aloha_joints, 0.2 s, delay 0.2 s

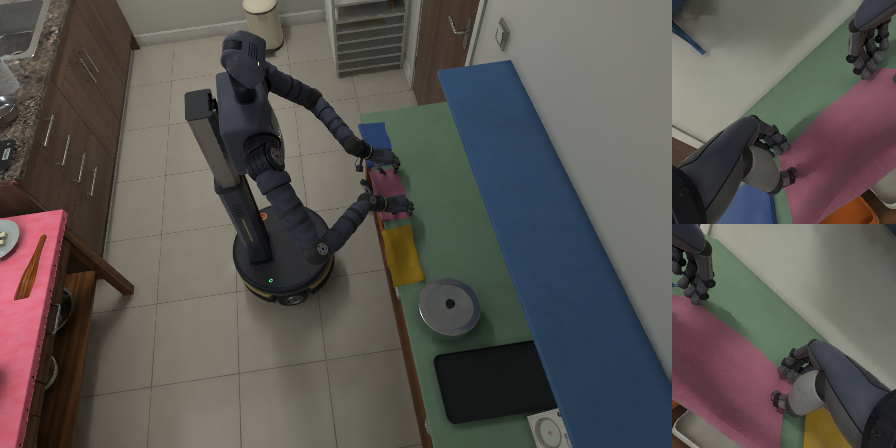R joints 30 56 -61 107 7 -43 66, 543 -251 801, 25 4 -97, 96 11 26, 26, tips 15 27 124, 21 68 125, 4 68 125, -13 68 122, -27 70 109. L joints 40 13 -73 91 -6 -67 68, 546 -54 801, 26 -5 -97, -95 19 -26, 27, tips 15 -26 124, 21 -67 126, 4 -68 126, -12 -68 121, -28 -70 109. Torso joints 713. Base. Camera 192 -1178 2378, 5 50 -86, 98 -19 -6
[0.690, 0.219, -1.280, 1.591, -0.102, -1.174, 1.182, 0.28, 0.015, -0.026, 0.124, 0.021, -0.067, 0.126, 0.004, -0.068, 0.126, -0.012, -0.068, 0.121, -0.028, -0.070, 0.109, 0.524, 0.981, -1.066, 1.861, 0.114, -0.745, 1.152, 0.27, 0.015, 0.027, 0.124, 0.021, 0.068, 0.125, 0.004, 0.068, 0.125, -0.013, 0.068, 0.122, -0.027, 0.070, 0.109, 0.713, 0.000, 0.000, 0.000]

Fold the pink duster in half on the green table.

[0.682, 0.221, -1.283, 1.603, -0.109, -1.183, 1.184, 0.33, 0.015, -0.020, 0.124, 0.021, -0.067, 0.126, 0.004, -0.068, 0.126, -0.013, -0.068, 0.121, -0.028, -0.070, 0.109, 0.513, 0.988, -1.063, 1.871, 0.105, -0.746, 1.159, 0.33, 0.015, 0.022, 0.125, 0.021, 0.069, 0.125, 0.004, 0.068, 0.125, -0.013, 0.067, 0.122, -0.027, 0.070, 0.109, 0.713, 0.000, 0.000, 0.000]
